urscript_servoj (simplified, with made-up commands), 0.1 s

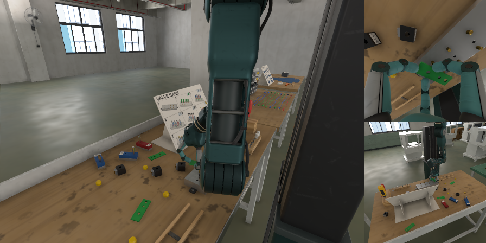R joints 68 -20 129 40 -97 113, 215 -149 71, 0 2 -100, -99 -15 0, 33, tips 0 -24 135, 22 13 137, -22 13 137. Torso joints 798. Base. Camera -35 396 493, 46 -81 -38, -87 -49 1
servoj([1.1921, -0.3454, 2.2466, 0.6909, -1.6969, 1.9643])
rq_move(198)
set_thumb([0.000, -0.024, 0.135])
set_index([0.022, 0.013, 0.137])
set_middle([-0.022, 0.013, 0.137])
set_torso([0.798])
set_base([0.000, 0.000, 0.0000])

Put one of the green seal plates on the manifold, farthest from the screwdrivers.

servoj([1.2237, -0.3852, 2.2280, 0.6387, -1.5498, 2.0424])
rq_move(223)
set_thumb([0.000, -0.023, 0.134])
set_index([0.013, 0.009, 0.132])
set_middle([-0.014, 0.009, 0.132])
